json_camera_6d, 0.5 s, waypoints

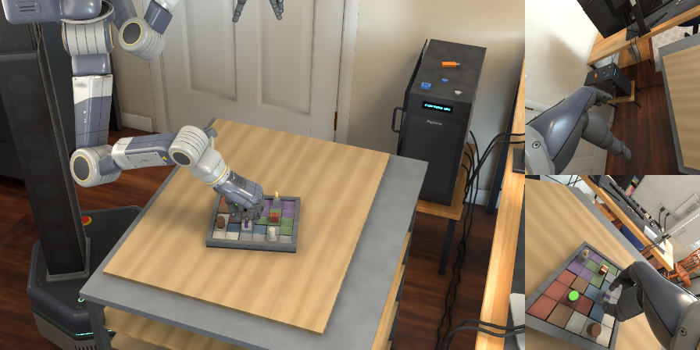R -35 97 1607, 2 77 64, 99 5 -10, 15, tips 15 25 124, 15 65 126, 7 45 63, -10 43 56, -22 42 51. L -14 -424 1891, 0 79 62, -99 10 -13, 96, tips 15 12 123, 21 -106 124, 4 -106 125, -13 -107 122, -28 -104 102. Base. Camera 1130, 0 -79 -62
{"right": {"position": [-0.035, 0.097, 1.607], "rotation": [0.107, -0.635, 0.765, 0.994, 0.052, -0.096], "gripper": 0.015, "thumb": [0.015, 0.025, 0.124], "index": [0.015, 0.065, 0.126], "middle": [0.007, 0.045, 0.063], "ring": [-0.010, 0.043, 0.056], "little": [-0.022, 0.042, 0.051]}, "left": {"position": [-0.014, -0.424, 1.891], "rotation": [0.167, 0.611, -0.774, -0.986, 0.103, -0.131], "gripper": 0.096, "thumb": [0.015, 0.012, 0.123], "index": [0.021, -0.106, 0.124], "middle": [0.004, -0.106, 0.125], "ring": [-0.013, -0.107, 0.122], "little": [-0.028, -0.104, 0.102]}, "base": [0.000, 0.000, 0.000]}

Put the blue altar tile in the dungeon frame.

{"right": {"position": [-0.059, 0.016, 1.565], "rotation": [0.341, -0.588, 0.733, 0.940, 0.205, -0.272], "gripper": 0.033, "thumb": [0.015, 0.014, 0.125], "index": [0.015, 0.081, 0.126], "middle": [0.007, 0.044, 0.074], "ring": [-0.010, 0.041, 0.062], "little": [-0.022, 0.040, 0.058]}, "left": {"position": [-0.014, -0.424, 1.891], "rotation": [0.167, 0.610, -0.775, -0.986, 0.104, -0.130], "gripper": 0.096, "thumb": [0.015, 0.012, 0.123], "index": [0.021, -0.106, 0.124], "middle": [0.004, -0.106, 0.125], "ring": [-0.013, -0.107, 0.122], "little": [-0.028, -0.104, 0.102]}, "base": [0.000, 0.000, 0.000]}
